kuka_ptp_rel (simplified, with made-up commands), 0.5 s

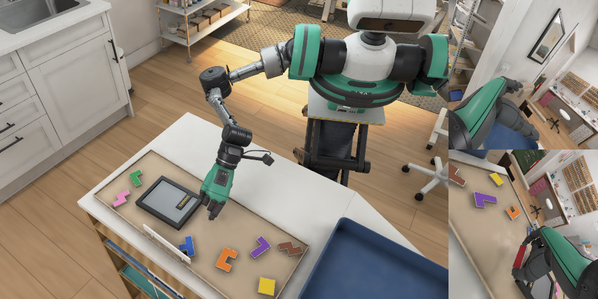R joints 48 67 -35 104 45 -75 26, 556 -410 52, -1 -26 -96, 100 -7 0, 37, tips 15 10 125, 15 81 126, 6 44 67, -10 41 59, -22 40 54. L joints 74 41 -25 130 32 -89 115, 518 129 429, 69 -67 -27, -72 -68 -14, 96, tips 15 12 123, 21 -106 124, 4 -106 125, -13 -107 122, -28 -104 102. Torso joints 234. Base. Camera 1082 -292 836, -69 -12 -71, -17 99 0

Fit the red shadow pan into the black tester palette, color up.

R: PTP_REL {A1 -17.53, A2 13.05, A3 12.99, A4 -11.21, A5 38.37, A6 23.15, A7 -1.62}
R: GRIP(21.8)
L: PTP_REL {A1 -0.02, A2 0.01, A3 0.00, A4 -0.04, A5 0.00, A6 0.05, A7 -0.01}
